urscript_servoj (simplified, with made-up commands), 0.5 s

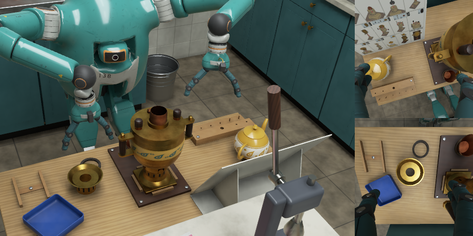R joints 122 72 -105 109 106 -70 -36, 472 -220 214, 0 0 -100, -4 100 0, 126, tips 0 -76 145, 12 74 147, -12 74 146. L joints 121 76 -87 106 -77 76 -53, 521 201 319, 22 -10 -97, -33 -94 3, 126, tips 0 88 137, 12 -87 139, -12 -86 139. Torso joints 438. Base. Camera 1563 -532 1163, -69 40 -60, 45 89 7
right: servoj([2.1282, 1.2610, -1.8299, 1.9060, 1.8417, -1.2283, -0.6303])
right: rq_move(0)
right: set_thumb([0.000, -0.076, 0.145])
right: set_index([0.012, 0.074, 0.147])
right: set_middle([-0.012, 0.074, 0.146])
left: servoj([2.1124, 1.3253, -1.5259, 1.8503, -1.3432, 1.3239, -0.9284])
left: rq_move(0)
left: set_thumb([0.000, 0.088, 0.137])
left: set_index([0.012, -0.087, 0.139])
left: set_middle([-0.012, -0.086, 0.139])
set_torso([0.438])
set_base([0.000, 0.000, 0.0000])

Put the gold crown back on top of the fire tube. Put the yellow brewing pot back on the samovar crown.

right: servoj([1.9902, 1.2180, -1.9233, 1.9015, 1.7003, -1.0471, -0.5530])
right: set_thumb([0.000, -0.076, 0.146])
right: set_index([0.012, 0.073, 0.147])
right: set_middle([-0.012, 0.074, 0.147])
left: servoj([1.9305, 1.6234, -1.5505, 1.9096, -1.2945, 1.0706, -1.5499])
left: set_index([0.012, -0.087, 0.138])
left: set_middle([-0.012, -0.087, 0.138])
set_base([0.000, 0.000, 0.0001])
